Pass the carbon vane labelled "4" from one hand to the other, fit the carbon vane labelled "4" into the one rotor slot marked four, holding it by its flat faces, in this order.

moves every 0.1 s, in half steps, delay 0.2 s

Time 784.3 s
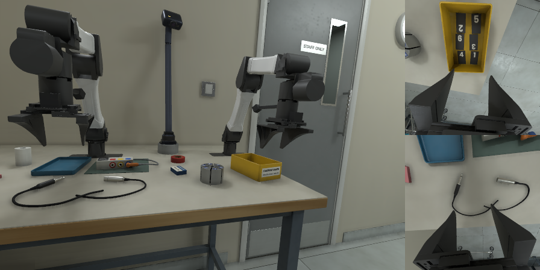C507 R418526364502600501596498527075 L557528404498600499596502528075

hold
L493496495496498497500
L481492486492492493500
L457494476488490491500
L425498469485492490500
L394506459
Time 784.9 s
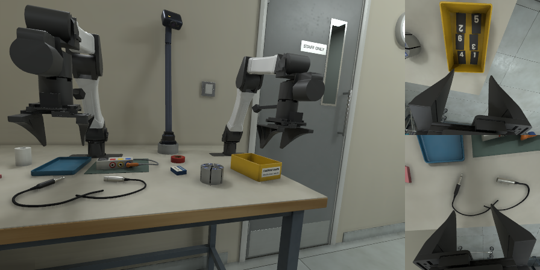C507 R418526364502600501596498527075 L556528404499600499596501529075

L374512447486498492500
L365514443484498493500
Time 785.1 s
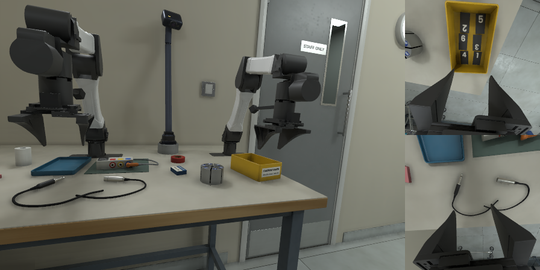C507 R418526364502600501596498527075 L549529402500600498596500529075

L363516444486496492500
L364516450491498491500
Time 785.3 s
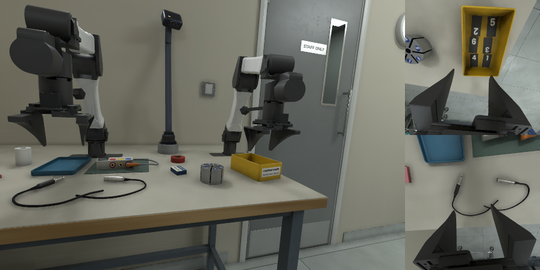C507 R418526364502600501596498527075 L538530399501600496596500526075

L370518461495498491500
L379522460493500492500
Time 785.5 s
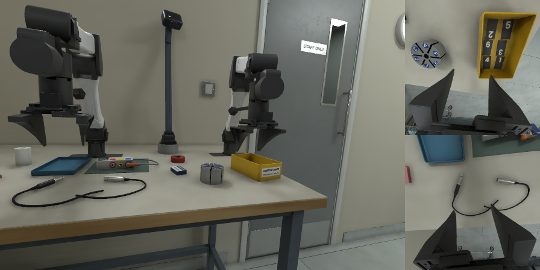C507 R418526364502600501596498527075 L530530397502600494597500525075

L393528452488500495500
L424536458490498494500
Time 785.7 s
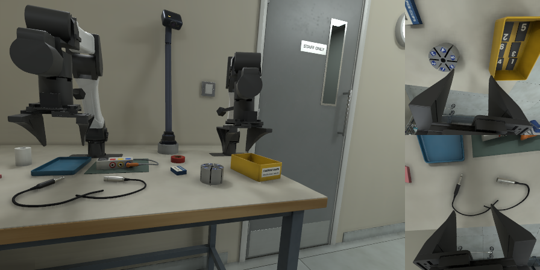C507 R418526364502600501596498527075 L518531394503600492597499522075

L459546472495496496500
L485546486499494494500
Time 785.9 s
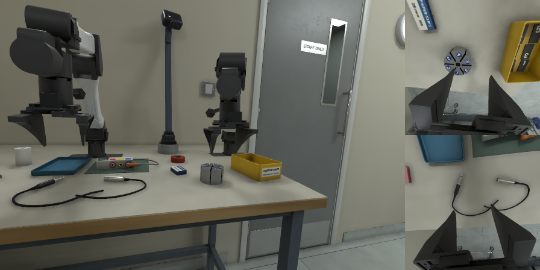C507 R418526364502600501596498527075 L512532393503600491598499521075

hold
L503530496502496495500
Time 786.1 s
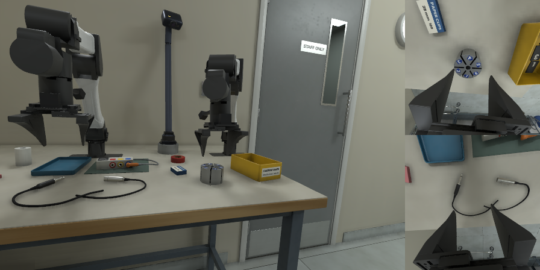C507 R418526364502600501596498527075 L508534391503599490598499521075

hold
L503524496
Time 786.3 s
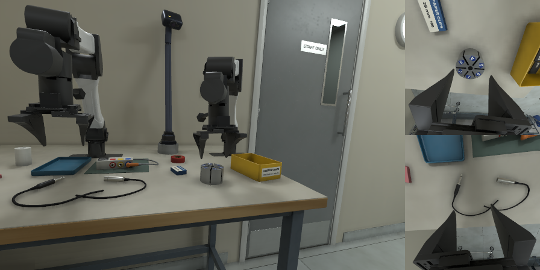C507 R418526364502600501596498527075 L508535391504599489598499522075

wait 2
L494512485492496507500
L488510475486494515500
L487540480490494515500
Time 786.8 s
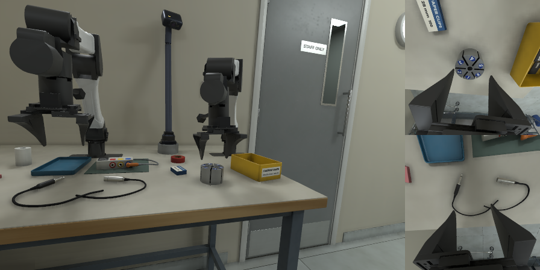C507 R418526364502600501596498527075 L508535391504599489598498522075

L487566489498494513500
L493568495500494509500
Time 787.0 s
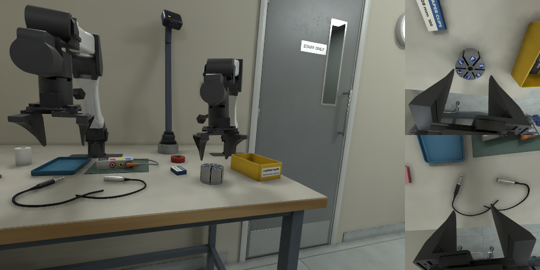C507 R418526364502600501596498527075 L508538390502599488597500522075

L496558497501494506489
L498546497
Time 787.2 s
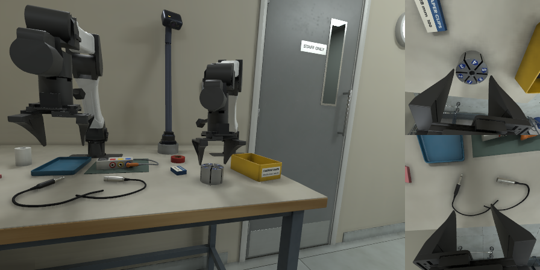C507 R418526364502600501596498527075 L507541390501599489597502523075

hold
hold
